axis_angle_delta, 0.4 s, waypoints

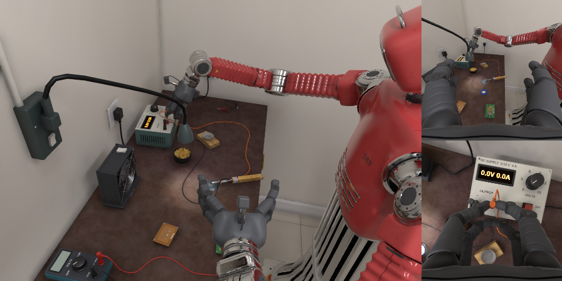R 717 -278 888, 43 13 -90, 29 -96 0, 5, tips 18 -8 146, 18 13 146, -18 5 145, -18 -6 145. L 414 255 1090, 14 -99 -10, -99 -14 1, 126, tips 18 74 147, 18 -74 147, -18 -74 147, -18 74 147. Camera 411 705 1553, 12 -78 -61, -98 -19 6

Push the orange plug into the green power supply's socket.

right position: -0.1 0.0 -0.5; gripper: 0.0; thumb: 0.0 1.7 -0.9; index: 0.0 -2.6 -1.3; middle: 0.0 -2.2 -1.3; ring: 0.0 2.2 -1.3
left position: 0.0 0.0 0.0
